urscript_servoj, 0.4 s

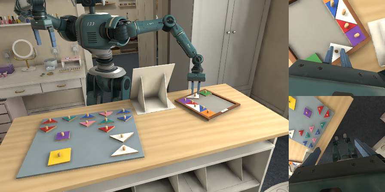R joints 119 10 -91 83 -62 97 -105, 416 18 405, 0 0 -100, 0 -100 0, 110. L joints 80 140 -139 73 -14 39 -101, -86 677 45, 45 14 -88, 31 -95 0, 23. Torso joints 484. Base. Camera 1074 1006 613, -76 -47 -45, -51 86 -4
servoj([2.0731, 0.1769, -1.5918, 1.4559, -1.0851, 1.6911, -1.8381]) # right
rq_move(0) # right
servoj([1.3928, 2.4465, -2.4254, 1.2811, -0.2365, 0.6842, -1.7689]) # left
rq_move(202) # left
set_torso([0.484])
set_base([0.000, 0.000, 0.0000])

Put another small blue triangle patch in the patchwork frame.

servoj([1.3453, 2.3821, -2.3473, 1.2677, -0.2695, 0.7742, -1.8068]) # left
set_base([0.000, 0.000, 0.0002])
